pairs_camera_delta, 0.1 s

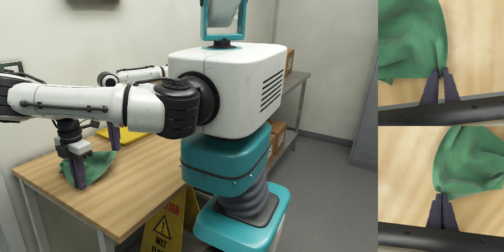R -282 82 1042, 1 92 39, -96 -11 27, 2. L -363 195 899, 1 92 39, 82 21 -53, 12. Base. Camera 536, -1 -92 -38

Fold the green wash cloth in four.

R: position x=+0 y=+0 z=+0 rotation rx=+0.0 ry=+0.1 rz=+0.0 grip=-2 | L: position x=+0 y=+3 z=+0 rotation rx=-0.2 ry=+0.0 rz=-0.1 grip=-1 | base forward=+0 left=+0 turn_left=+0.0
